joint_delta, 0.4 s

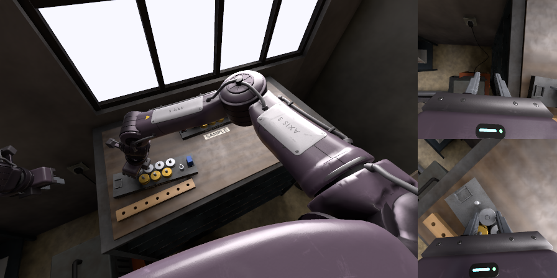R joints 87 -3 -112 71 -49 -2 -74, 511 147 60, 17 29 -94, 86 -50 0, 37. L joints 102 74 -120 100 -54 -10 -61, 519 408 109, 34 2 -94, 8 -100 0, 34. Torso joints 836. Base. Camera 128 -21 660, 58 -20 -79, -32 -95 0

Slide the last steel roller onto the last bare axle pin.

R489496493489509497494510 L500500500499500500500500 B500500500
